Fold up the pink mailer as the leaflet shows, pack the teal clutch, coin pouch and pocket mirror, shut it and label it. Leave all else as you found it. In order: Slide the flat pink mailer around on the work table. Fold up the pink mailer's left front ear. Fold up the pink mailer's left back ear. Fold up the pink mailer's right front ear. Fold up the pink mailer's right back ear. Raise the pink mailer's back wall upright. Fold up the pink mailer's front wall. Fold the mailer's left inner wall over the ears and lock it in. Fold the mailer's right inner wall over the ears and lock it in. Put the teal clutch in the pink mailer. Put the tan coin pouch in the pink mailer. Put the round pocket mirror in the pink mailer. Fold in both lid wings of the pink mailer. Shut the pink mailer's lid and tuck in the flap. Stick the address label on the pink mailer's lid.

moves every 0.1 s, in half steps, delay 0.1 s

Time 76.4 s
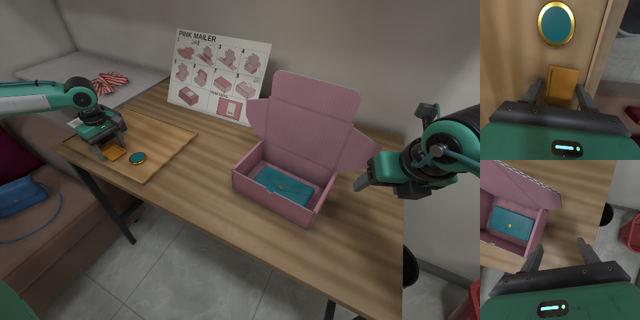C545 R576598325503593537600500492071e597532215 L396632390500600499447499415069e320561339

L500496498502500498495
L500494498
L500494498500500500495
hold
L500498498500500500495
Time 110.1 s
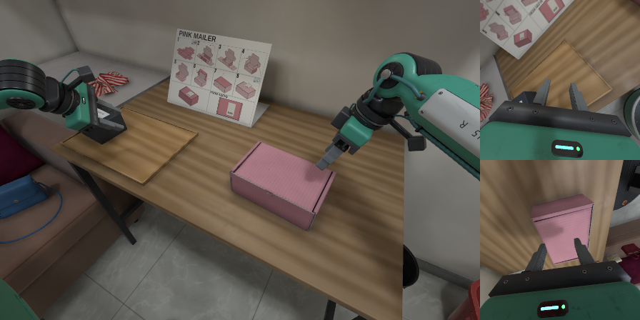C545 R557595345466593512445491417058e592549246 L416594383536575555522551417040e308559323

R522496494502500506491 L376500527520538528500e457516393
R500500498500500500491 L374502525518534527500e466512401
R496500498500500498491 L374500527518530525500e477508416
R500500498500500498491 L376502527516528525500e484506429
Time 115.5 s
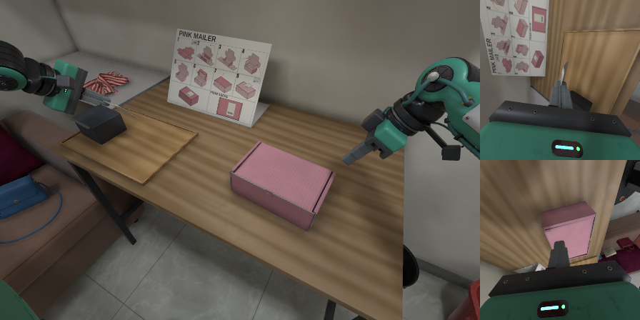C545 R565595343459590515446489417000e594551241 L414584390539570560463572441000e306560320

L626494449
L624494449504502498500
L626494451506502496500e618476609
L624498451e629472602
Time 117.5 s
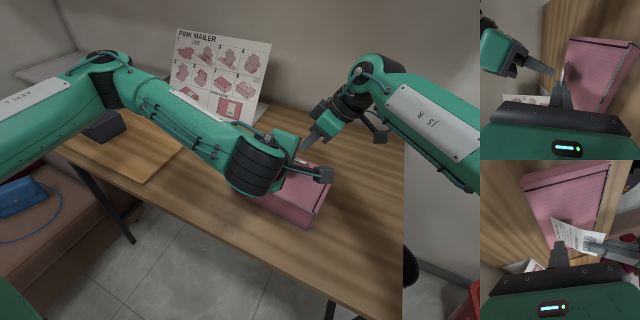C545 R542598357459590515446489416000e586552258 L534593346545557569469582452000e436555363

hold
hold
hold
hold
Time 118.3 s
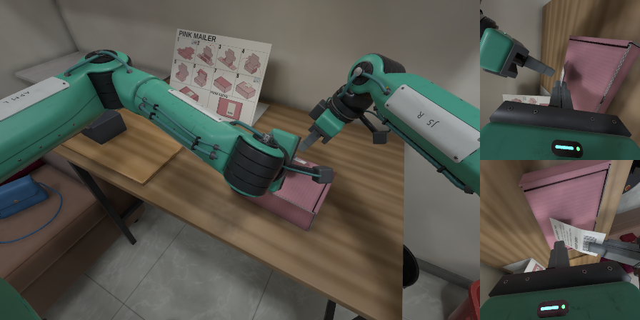C545 R542598357459590515446489416000e586552258 L534593346545557568469582452000e435555364

R496498500
hold
hold
R498494504 L507500507
R497490508 L513504515
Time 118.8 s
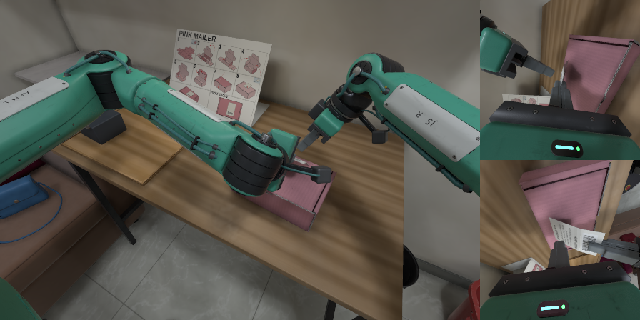C545 R542597357459590515446489416000e586552259 L534593346545557568469582452000e435555364

R494496504 L509512511
R494506497 L500520500e504506498
R496516494e500506500 L491524487
R498520496 L484526477
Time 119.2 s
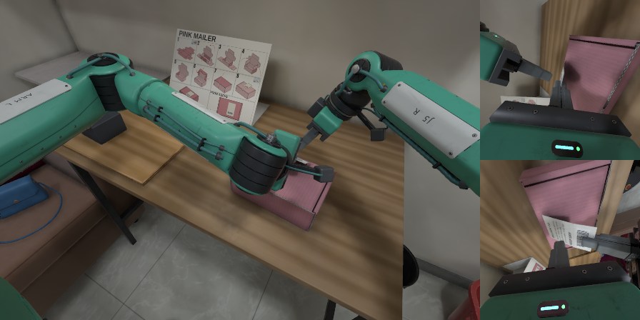C545 R542598358459590515446489417000e586552259 L535596348545557568469582452000e435556364

R498524498 L484532477
R498530498 L487542483
R498526500 L491538489
R498526500 L493532491
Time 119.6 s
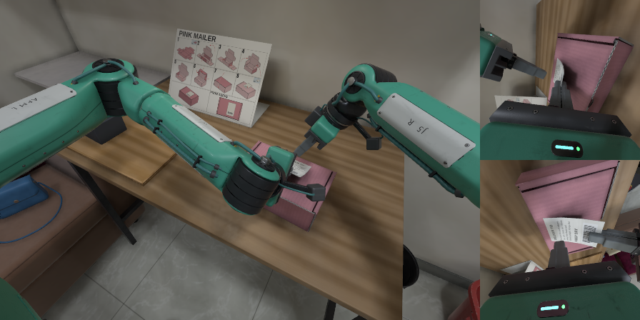C545 R542603358459590515446489416000e586554259 L533604344545557568469582452000e436560363

R498526498 L496516494
R498526498 L496506498
R498528498
R498526500
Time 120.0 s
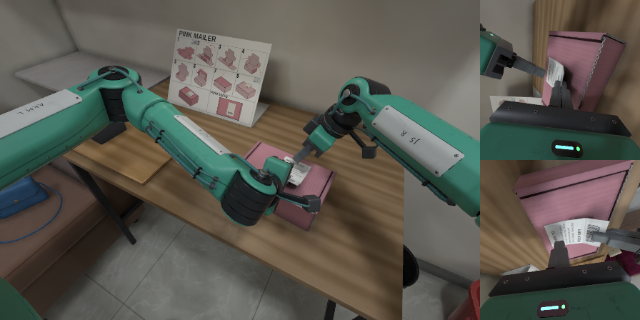C545 R542609358459590515446489416000e586557259 L532608343545557568469582452000e437563363

R498516500
hold
hold
R498504498
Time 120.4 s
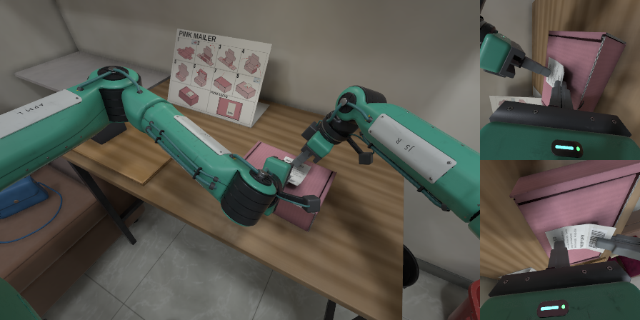C545 R542613358459590515446490416000e586559259 L532609343545557568469582452000e437563363

R498508498
hold
hold
R498510498 L498494498500498500512
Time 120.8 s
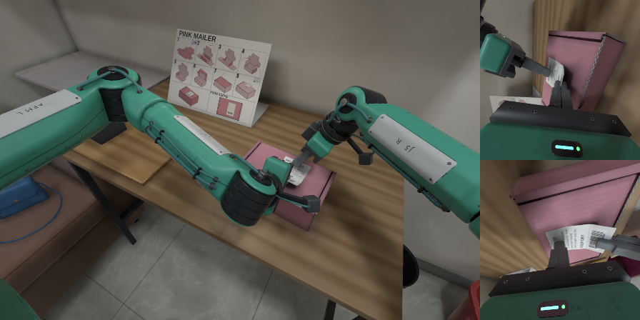C545 R542613358459590515446490416000e586559259 L532609343545557569468582452000e437563363

L496490496
L489480485
R496508498 L478466476500500500519
R493494491 L463444485
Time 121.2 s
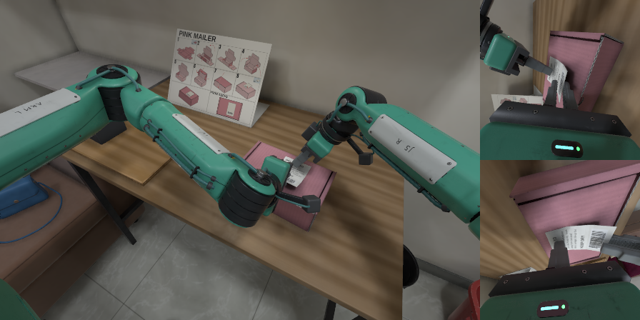C545 R542613358459590515446490416000e586559259 L531606341545557569469582452022e437562363

R486480481 L448428502500500500514
R473482464 L440424525
R466494455 L437428541500500498514e420460527
R477514468 L438434551e410460526
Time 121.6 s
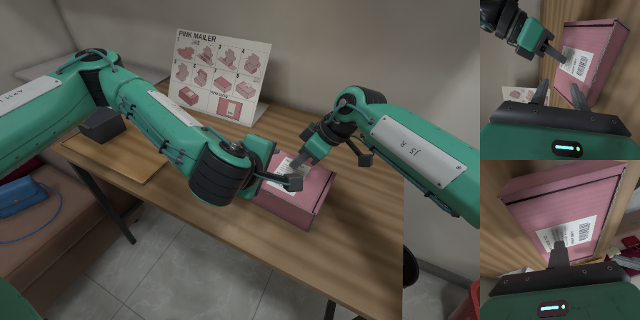C545 R538611353459590515446490416000e588558256 L520591343545557569469582452055e429555366

R491526489 L446440551
R498520498 L467464533
R498508498 L489486511
R495494490
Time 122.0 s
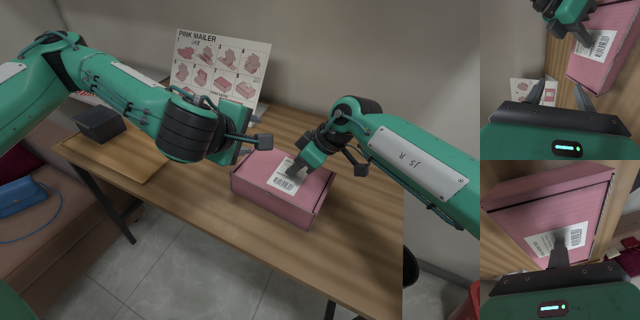C545 R536613350459590515446490416000e589559253 L511581351545557568469582452059e413548370

R488480481
R475480464
R468494455e512490475
R477516468
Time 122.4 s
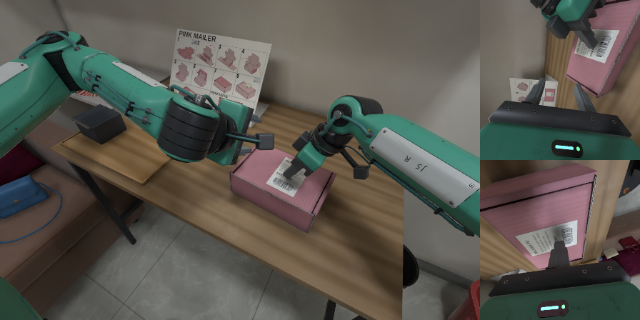C545 R533611345459590515446490416000e591557251 L511581352545557569469582452059e413548370

R491526489 L498500498
R498522498
hold
hold
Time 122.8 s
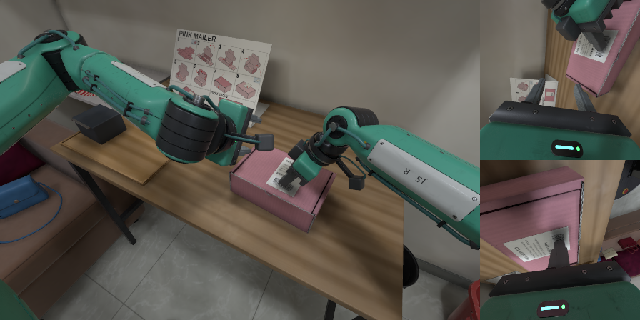C545 R531613342459590516446490416000e592557248 L511581351545557569469582452059e413548370

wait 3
L500500500
hold
L500498500
L500498500
hold
R500504498498500498508
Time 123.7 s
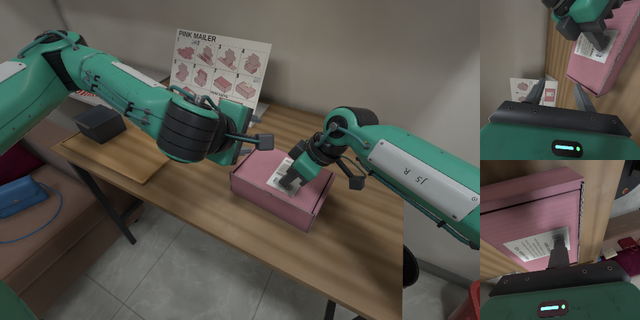C545 R531613342459590515446490416000e592558248 L511582351545557569469582452059e413548370

R502468496
R507428491500500500521
R514418479
R521438466500500500522
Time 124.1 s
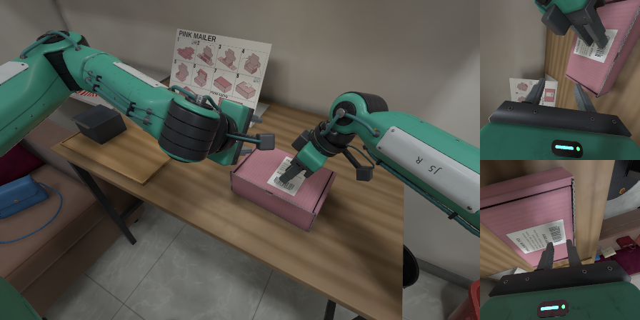C545 R532604341459590515446489416027e592555248 L511582352545557569469582452059e413548370

R525456462
R527466464500500500523
R527470464
R523472466
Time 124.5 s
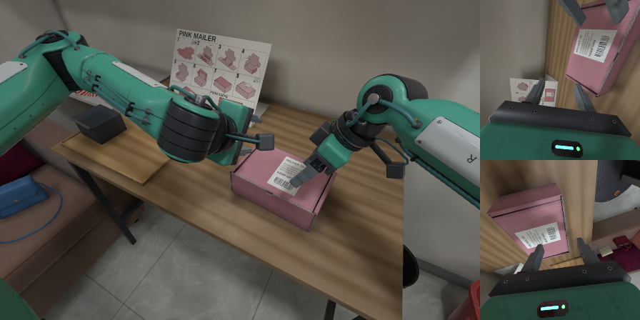C545 R538595333459590515446489417070e595551239 L511582352545557569469582452059e413548370

R514482479
hold
hold
hold
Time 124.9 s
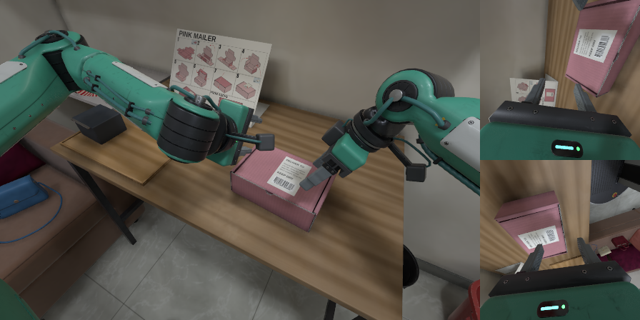C545 R541592330459590515446489417070e597550234 L511582352545557569469582452059e413548370

hold
hold
R498498498
hold
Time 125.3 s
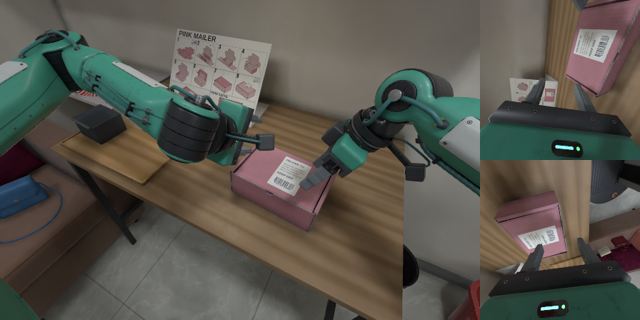C545 R541592330459590515446489417070e597550234 L511582352545557569469582452059e413548370

hold
hold
hold
hold
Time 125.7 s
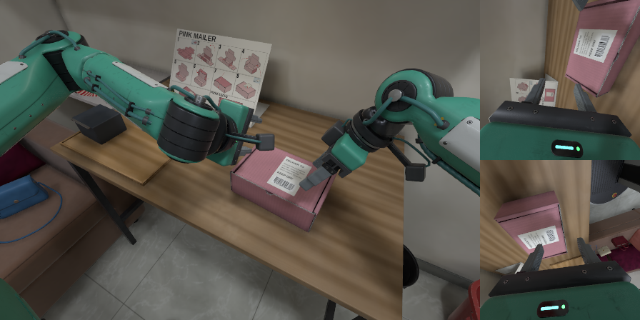C545 R541592330459590515446489417070e597550234 L511582352545557569469582452059e413548370

done
